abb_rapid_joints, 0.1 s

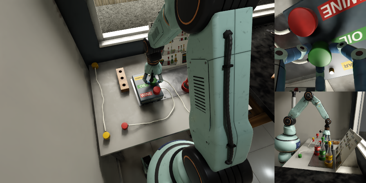R joints 1 31 111 -6 39 -30, 437 -27 73, -9 -7 -99, 82 56 -11, 35, tips 0 -25 146, 22 13 146, -22 12 146. Torso joints 311. Base. Head -17 59. Camera 33 191 698, 50 -15 -86, -29 -96 0
MoveAbsJ [1.1,30.9,110.8,-6.5,38.5,-30.4], vmax, fine, tool0;
g_MoveTo 34.6;
Set_thumb [0.0,-25.4,146.0];
Set_index [22.0,12.8,145.8];
Set_middle [-21.9,12.2,146.2];
Set_torso [311.0];
Set_base [0.0,0.0,0.0];
Set_head [-16.6,58.9];

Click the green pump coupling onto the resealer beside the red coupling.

MoveAbsJ [1.1,32.3,110.9,-6.7,37.0,-30.2], vmax, fine, tool0;
g_MoveTo 19.9;
Set_thumb [0.0,0.9,133.3];
Set_index [-10.6,-6.1,124.3];
Set_middle [11.1,-6.5,124.6];
